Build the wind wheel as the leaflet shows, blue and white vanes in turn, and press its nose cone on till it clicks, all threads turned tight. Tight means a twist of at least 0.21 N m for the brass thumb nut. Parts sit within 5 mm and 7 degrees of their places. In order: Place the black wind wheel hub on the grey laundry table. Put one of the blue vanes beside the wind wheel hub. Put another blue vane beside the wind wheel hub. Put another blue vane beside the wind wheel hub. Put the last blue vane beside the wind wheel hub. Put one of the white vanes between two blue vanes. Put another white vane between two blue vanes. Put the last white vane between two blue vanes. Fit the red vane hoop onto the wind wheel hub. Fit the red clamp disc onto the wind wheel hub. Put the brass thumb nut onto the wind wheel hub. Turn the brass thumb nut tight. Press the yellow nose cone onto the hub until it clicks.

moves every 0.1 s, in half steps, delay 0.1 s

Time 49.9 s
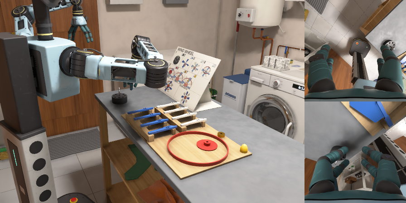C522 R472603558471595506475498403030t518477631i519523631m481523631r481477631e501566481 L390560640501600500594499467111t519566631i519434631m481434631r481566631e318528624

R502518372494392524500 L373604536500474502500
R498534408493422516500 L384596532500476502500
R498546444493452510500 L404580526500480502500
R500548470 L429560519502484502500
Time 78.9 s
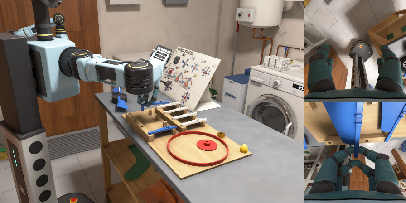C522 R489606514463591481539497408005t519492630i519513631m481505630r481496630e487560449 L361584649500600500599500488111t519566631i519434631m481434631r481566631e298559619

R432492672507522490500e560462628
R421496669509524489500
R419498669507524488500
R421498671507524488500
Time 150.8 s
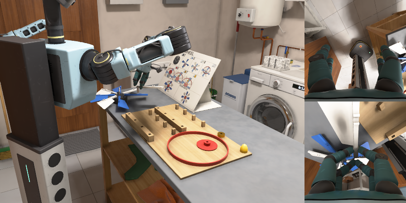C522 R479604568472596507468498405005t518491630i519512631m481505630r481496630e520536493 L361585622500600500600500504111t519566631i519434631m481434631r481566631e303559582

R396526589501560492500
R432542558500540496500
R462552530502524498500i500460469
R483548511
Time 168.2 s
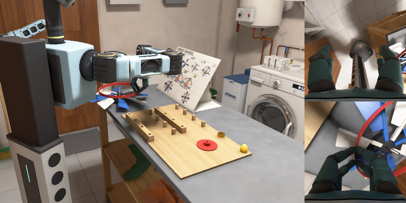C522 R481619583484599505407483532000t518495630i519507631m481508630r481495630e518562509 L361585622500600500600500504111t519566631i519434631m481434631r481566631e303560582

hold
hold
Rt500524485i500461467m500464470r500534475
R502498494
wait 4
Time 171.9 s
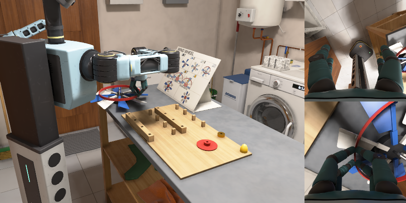C522 R481622583495600502405495532000t519494630i519507631m481507629r481494630e516562512 L361585622500600500600500504111t519566631i519434631m481434631r481566631e303560582

R502496500
R502498498
R502500496500500500500
R502502496500500496500
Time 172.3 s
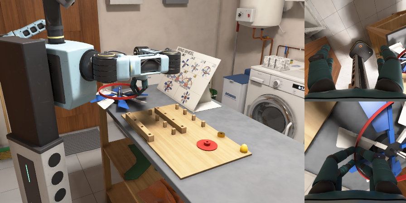C522 R481621583491600503406490532000t519494630i519507631m481507629r481494630e516562511 L361585622500600500600500504111t519566631i519434631m481434631r481566631e303560582

R500506496498500494500
R498508498499500490500
R498508498497500486500
R498508498495500484500
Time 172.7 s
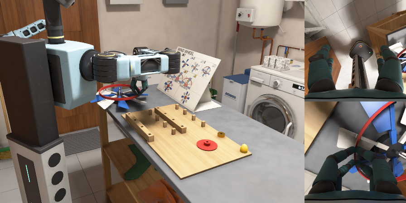C522 R481622583494600502405493532000t519494630i519507631m481507629r481494630e516562512 L361585622500600500600500504111t519566631i519434631m481434631r481566631e303560582

R498506498
R498504498497500492500
hold
hold
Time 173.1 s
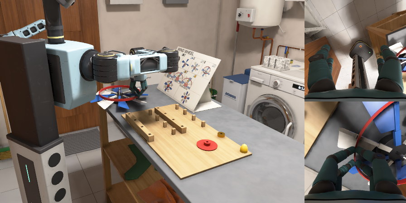C522 R481623583501600500405501532000t519494630i519507630m481507629r481494630e514562515 L361585622500600500600500504111t519566631i519434631m481434631r481566631e303560582

hold
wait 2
R502496498504500504500
R502490496505500510500
R502486496507500516500
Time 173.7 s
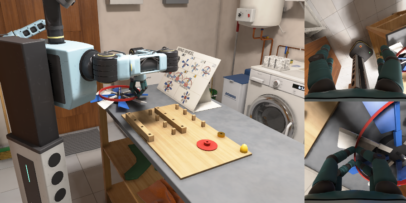C522 R481624583501600500405501532000t519494630i519507630m481507629r481494630e514562515 L361585622500600500600500504111t519566631i519434631m481434631r481566631e303560582

R502484496507500518500
R502488496505500514500
R500492494503500510500
hold
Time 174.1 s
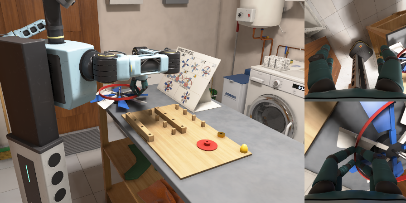C522 R481622583493600503405493532000t519494630i519507630m481507629r481494630e516562512 L361585622500600500600500504111t519566631i519434631m481434631r481566631e303560582

R500498496
R502500496500500500500
R502502498500500498500
R500506498498500494500
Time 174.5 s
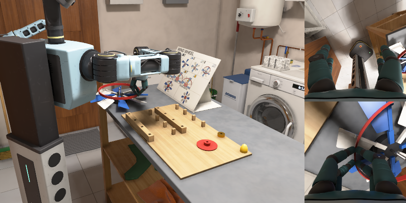C522 R481621583491600503406490532000t519494630i519507630m481507629r481494630e517562511 L361585622500600500600500504111t519566631i519434631m481434631r481566631e303560582

R500508498497500490500
R498508498495500486500
R498508498495500484500
R498506498497500486500
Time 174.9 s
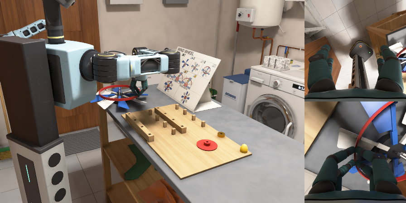C522 R481623583496600502405495532000t519494630i519507630m481507629r481494630e516562513 L361585622500600500600500504111t519566631i519434631m481434631r481566631e303560582

R498504498
R498502498498500496500
hold
Rm500465471
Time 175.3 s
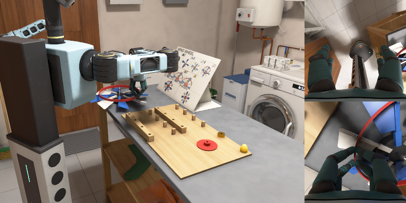C522 R480624583502600500405502532000t519494630i519507630m481507629r481494630e514562515 L361585622500600500600500504111t519566631i519434631m481434631r481566631e303560582

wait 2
R500498496
R500496496
R500492496
R502488496500500502500
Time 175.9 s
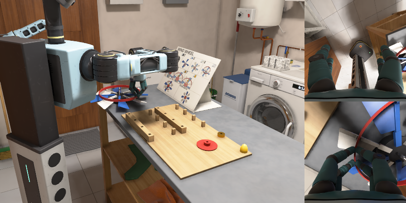C522 R480623583502600500405502532000t519494630i519507630m481507629r481494630e514562515 L361585622500600500600500504111t519566631i519434631m481434631r481566631e303560582

R502482496502500506500
R502478496503500512500
R504472496507500520500
R504470496508500525500
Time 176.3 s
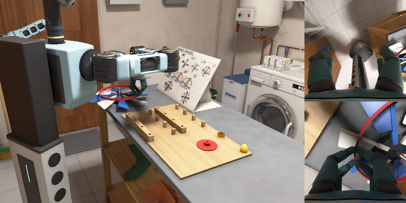C522 R480621583498600501405498532000t519494630i519507630m481507629r481494630e515561514 L361585622500600500600500504111t519566631i519434631m481434631r481566631e303560582

R504472496508500525500
R502476496507498520500
R502484496505500514500
hold
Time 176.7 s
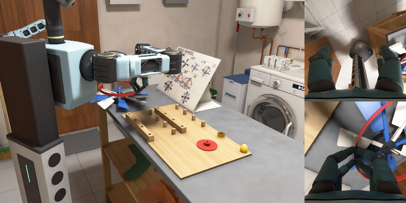C522 R481617583487599504406486531000t519494630i519507630m481507629r481494630e517562510 L361585622500600500600500504111t519566631i519434631m481434631r481566631e303560582

hold
hold
hold
hold
hold
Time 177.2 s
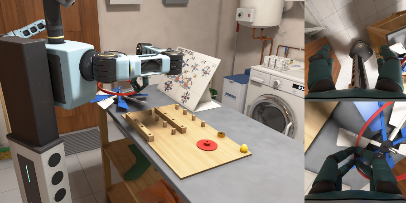C522 R481616583484599505407483531000t519494630i519507630m481507629r481494630e518562508 L361585622500600500600500504111t519566631i519434631m481434631r481566631e303560582

R500502498500500496500
R498504500499500492500
R496508500497500486500
R496510500495500484500
hold
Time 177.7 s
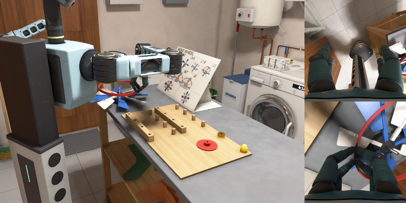C522 R481617583487599505406486532000t519494630i519507630m481507629r481494630e517561510 L361585622500600500600500504111t519566631i519434631m481434631r481566631e303560582

R498506498
hold
hold
hold
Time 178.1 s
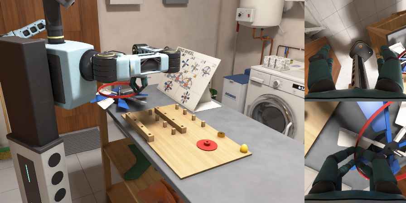C522 R480618583493600503405493532000t519494630i519507630m481507629r481494630e516561512 L361585622500600500600500504111t519566631i519434631m481434631r481566631e303560582

hold
hold
R500500498498500496500
R498500498498500494500
R498502498497500492500
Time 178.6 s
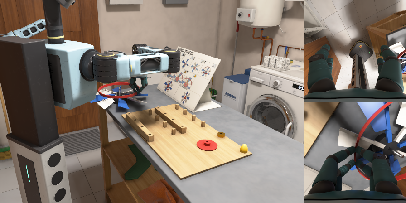C522 R480619583494600503405493532000t519494630i519507630m481507629r481494630e516561512 L361585622500600500600500504111t519566631i519434631m481434631r481566631e303560582

R498504498497500492500
R500508498
R500508498
R500508496
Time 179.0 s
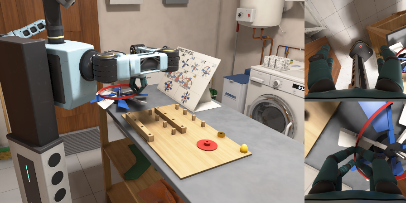C522 R480619583498600501405498532000t519494630i519507630m481507629r481494630e515561514 L361585622500600500600500504111t519566631i519434631m481434631r481566631e303560582

R500506496
R502504496
R502504496500500498500
R502504496500500496500
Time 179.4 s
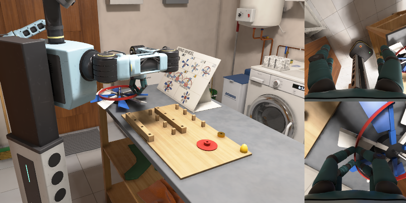C522 R480621583499600500405499532000t519494630i519507630m481507629r481494630e515561514 L361585622500600500600500504111t519566631i519434631m481434631r481566631e303560582

R500506498498500494500
R500508498499500492500
R500508498497500490500
R498510498495500486500
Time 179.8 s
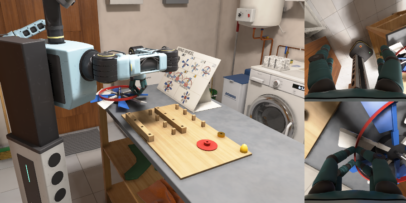C522 R480622583503600499405503532000t519494630i519507630m481507629r481494630e514561515 L361585622500600500600500504111t519566631i519434631m481434631r481566631e303560582

R498510498495500482500
R498508498
R498504498497500490500t499525484i501462468m501465472
hold
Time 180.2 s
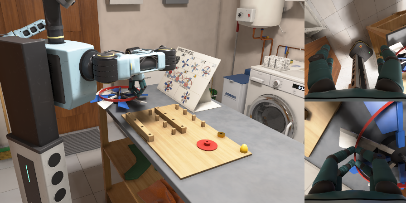C522 R480623583510599497406511532000t519494630i519506630m481506629r481494631e512561518 L361585622500600500600500504111t519566631i519434631m481434631r481566631e303560582

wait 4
R500500496t500514493i500478487m500480489r500520489
Rt500501500i500501500m500501500r500501500
Rt500498500i500502500m500502500r500498500
Rt500496500i500504500m500504500r500496500
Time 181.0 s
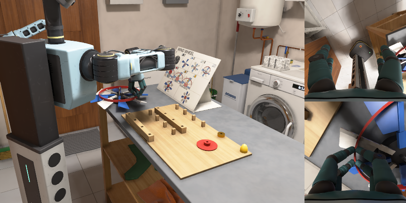C522 R480624583512599496406512532000t518493631i519508631m481508630r481493631e511561519 L361585622500600500600500504111t519566631i519434631m481434631r481566631e303560582

Rt500489499i500510499m500510500r500489499
Rt500475499i500524499m500526500r500474498
Rt500480500i500521500m500520501r500479500
Ri500514500m500513501r500486500
